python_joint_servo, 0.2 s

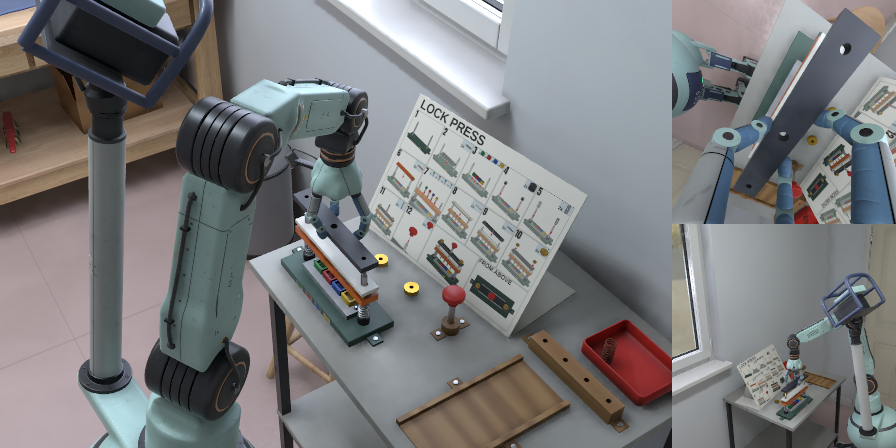R joints -26 -2 111 -4 64 32, 331 158 977, -5 0 -100, 100 -9 -5, 58, tips 0 -23 151, 37 23 147, -37 23 147. Torso joints 149. Base. Camera -353 -783 1990, 45 61 -65, 81 -59 0
arm.servo_j([-0.450, -0.041, 1.929, -0.072, 1.117, 0.564])
arm.gripper.move(0.058)
arm.move_thumb(0.000, -0.023, 0.151)
arm.move_index(0.037, 0.023, 0.147)
arm.move_middle(-0.037, 0.023, 0.147)
torso.move(0.149)
base.move(0.000, 0.000, 0.000)

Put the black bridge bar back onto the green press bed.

arm.servo_j([-0.447, -0.040, 1.928, -0.066, 1.118, 0.553])
arm.gripper.move(0.043)
arm.move_thumb(0.000, -0.005, 0.144)
arm.move_index(0.031, 0.009, 0.144)
arm.move_middle(-0.033, 0.010, 0.145)
